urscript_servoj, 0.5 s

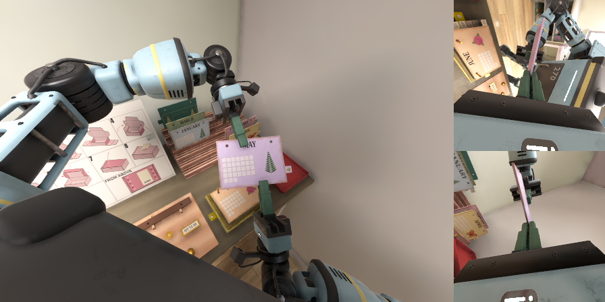R joints 70 26 -96 119 -91 -71 15, 403 19 198, 70 41 58, -51 -28 81, 3. L joints 125 36 -93 84 -31 89 -6, 462 94 260, -59 -57 -57, -51 -29 81, 3. Torso joints 374. Base. Head 22 47. Camera 200 30 516, 63 25 -73, 37 -93 0
servoj([1.2195, 0.4621, -1.6717, 2.0841, -1.5827, -1.2349, 0.2605]) # right
rq_move(249) # right
servoj([2.1805, 0.6214, -1.6171, 1.4609, -0.5328, 1.5494, -0.1065]) # left
rq_move(249) # left
set_torso([0.374])
set_base([0.000, 0.000, 0.0000])
set_head([0.3821, 0.8200])

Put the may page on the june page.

servoj([1.2191, 0.4622, -1.6718, 2.0838, -1.5838, -1.2358, 0.2584]) # right
rq_move(255) # right
servoj([2.1851, 0.6146, -1.6139, 1.4339, -0.5301, 1.5720, -0.1093]) # left
rq_move(205) # left
set_base([0.000, 0.000, 0.0002])
set_head([0.3800, 0.8198])
